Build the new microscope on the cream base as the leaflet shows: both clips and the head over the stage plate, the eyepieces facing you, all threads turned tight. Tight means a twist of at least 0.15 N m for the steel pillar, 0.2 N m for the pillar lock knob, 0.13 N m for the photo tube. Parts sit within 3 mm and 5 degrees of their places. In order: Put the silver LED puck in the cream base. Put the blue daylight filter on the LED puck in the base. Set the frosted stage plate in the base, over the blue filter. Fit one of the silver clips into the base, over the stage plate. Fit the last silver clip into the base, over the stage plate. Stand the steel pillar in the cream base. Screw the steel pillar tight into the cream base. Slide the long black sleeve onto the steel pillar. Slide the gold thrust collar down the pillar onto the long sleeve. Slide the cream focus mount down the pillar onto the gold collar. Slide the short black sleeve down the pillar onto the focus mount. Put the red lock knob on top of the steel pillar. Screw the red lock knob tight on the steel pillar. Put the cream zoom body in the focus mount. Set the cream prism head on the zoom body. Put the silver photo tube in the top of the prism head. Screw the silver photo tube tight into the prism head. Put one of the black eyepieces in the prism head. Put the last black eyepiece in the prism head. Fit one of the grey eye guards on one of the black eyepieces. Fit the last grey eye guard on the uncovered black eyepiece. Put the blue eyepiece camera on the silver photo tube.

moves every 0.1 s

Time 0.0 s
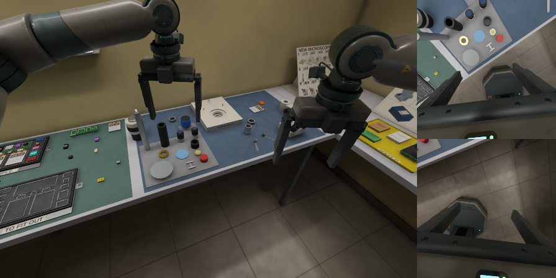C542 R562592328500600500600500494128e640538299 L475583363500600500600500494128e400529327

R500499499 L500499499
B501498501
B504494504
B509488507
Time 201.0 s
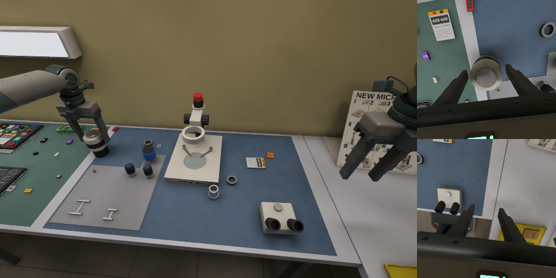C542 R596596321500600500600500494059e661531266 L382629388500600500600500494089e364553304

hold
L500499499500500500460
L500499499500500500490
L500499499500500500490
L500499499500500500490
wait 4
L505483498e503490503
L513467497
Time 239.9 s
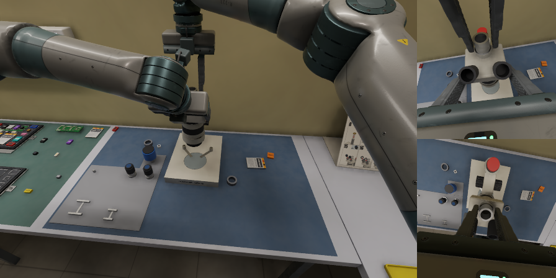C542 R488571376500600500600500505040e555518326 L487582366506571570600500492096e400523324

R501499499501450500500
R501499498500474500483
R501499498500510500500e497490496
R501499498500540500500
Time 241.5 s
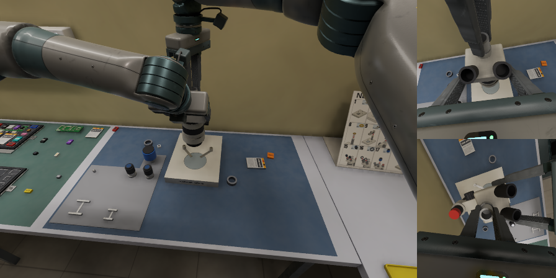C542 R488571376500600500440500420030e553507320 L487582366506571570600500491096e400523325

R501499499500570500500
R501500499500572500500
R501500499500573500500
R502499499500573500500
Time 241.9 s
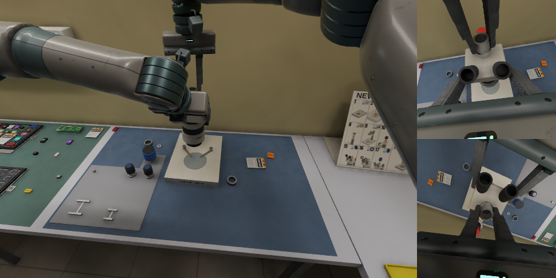C542 R488571376500600500400500495030e551503318 L487582366506571570600500492096e400523325

R502499499500573500500
R502499499500573500500
R502500499500574500500e486490491
R502500499500574500500
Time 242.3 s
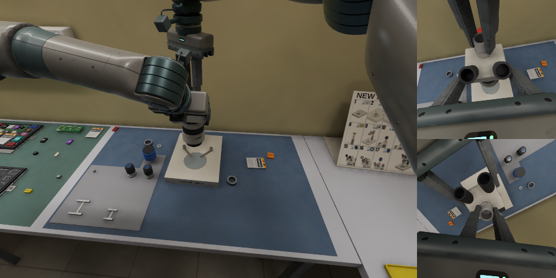C542 R488571376500600500433500575030e548499315 L487582366506571570600500491096e400523325

R502500499500574500500
R502500499500573500500
R502500499500573500500
R502500499500573500500
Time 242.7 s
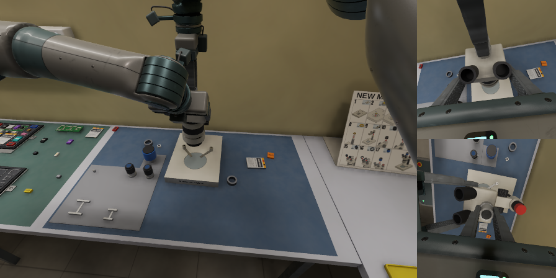C542 R488571376500600500516500599030e544495311 L487582366506571570600500491096e400523325

R502499499500568500500
R502499499500546500500
R502499499500523500500
hold
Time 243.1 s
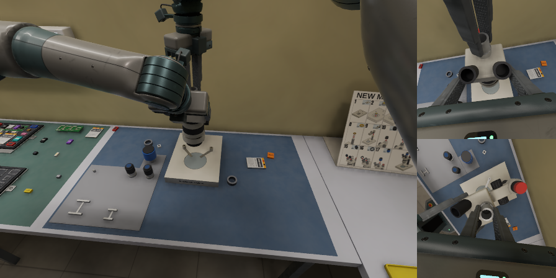C542 R488571376500600500563500578030e540493308 L487582366506571570600500491096e400523325

hold
hold
R502500498500476500510e513513513
R502500499500452500500
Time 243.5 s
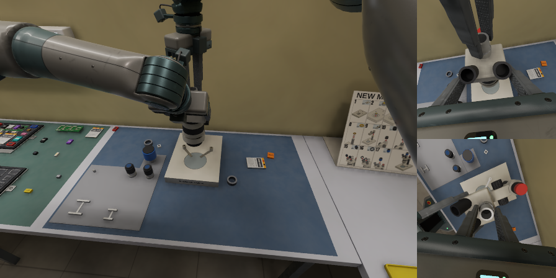C542 R488571376500600500552500585040e541493309 L487582366506571571600500492096e400523325

R501499499500434500500
R501499499500430500500
R500499498501430500500
R501499499501430500500
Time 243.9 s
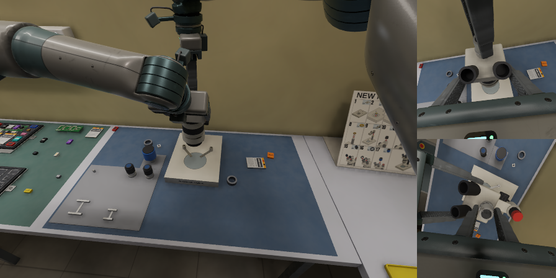C542 R488571376500600500471500596040e547498314 L487582366506571571600500492096e400523324

R501499498500430500500
R501499498500430500500
R501499498500430500500
R501499499500429501500
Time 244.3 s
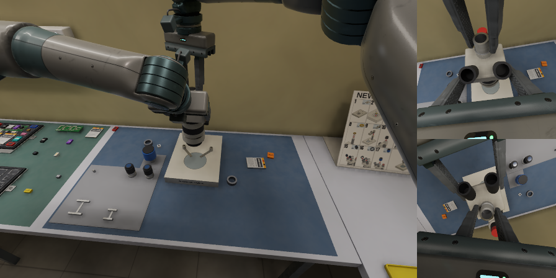C542 R488571376500600500409500541040e551503317 L487582366506571571600500492096e400523324

R501499499500429500500
R501499499500430500500
R501499498501430500500
R501499498500430501500
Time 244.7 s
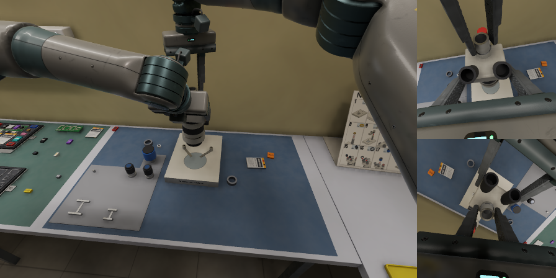C542 R488570376500600500409500458040e553507320 L487582366506571571600500492096e400523324

R501499498500433501500e501508505
R501499499500436500500
R501499499501436500500
R501500498501434500500
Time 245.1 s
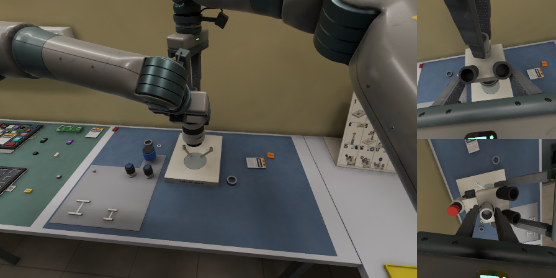C542 R488571376500600500466500406040e554510322 L487582366506571571600500492096e400523325

R501500499500448500500
R501499499500471500484
R501499499500506500500
R501499499500538500500
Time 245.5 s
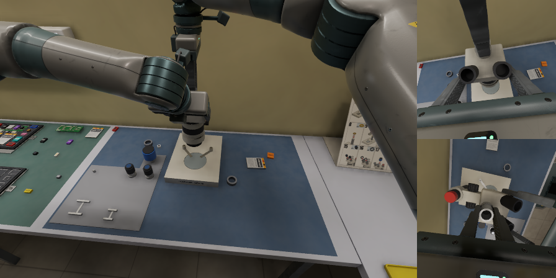C542 R488571376500600500492500400031e555512323 L487582366506571571600500492096e400523324

R501499499500560500500e494491495
R501499499500569500500
R501499499500571500490
R501499499500571500500
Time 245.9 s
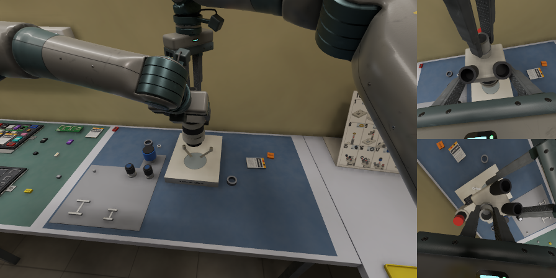C542 R488571376500600500422500437030e554509321 L487582366506571570600500492096e400523325

R501499499500571500500
R502499500500572500500
R502499500500572500500e490489493
R502499500500572500500
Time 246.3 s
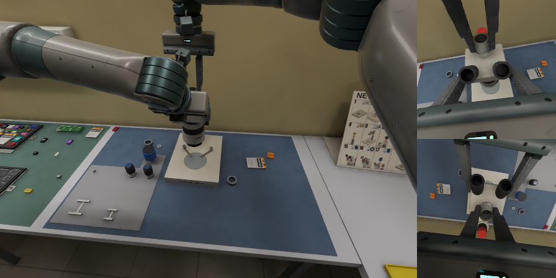C542 R488571376500600500402500518030e552505319 L487582366506571571600500491096e400523324

R502499499500572500500
R501499499500572500500
R501499498500572500500
R501498498500571500490
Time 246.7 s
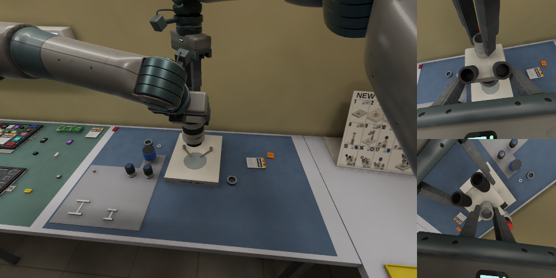C542 R488571376500600500450500586032e549500316 L487582366506571570600500491096e399523324

R500498498500555500490
R501498499500532500490
R501498499500512500490
hold
